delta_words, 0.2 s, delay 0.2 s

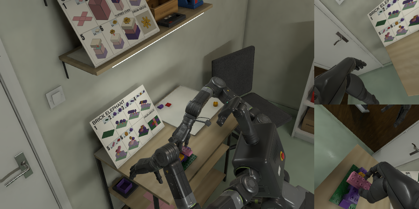R 59 1126 1087, -5 100 5, -64 0 -77, 15, tips 19 25 124, 20 65 126, 6 45 63, -10 43 56, -22 42 51. L -106 986 792, 0 100 0, 91 0 -41, 96, tips 15 12 123, 21 -106 124, 4 -106 125, -13 -107 122, -28 -104 102. Base. Camera 2001, -4 61 79, 100 7 0

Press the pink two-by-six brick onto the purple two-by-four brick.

R down 3 tipaway 0 close 15t503529490i500471488m500500500r500500500l500500500 L right 0 B500500500
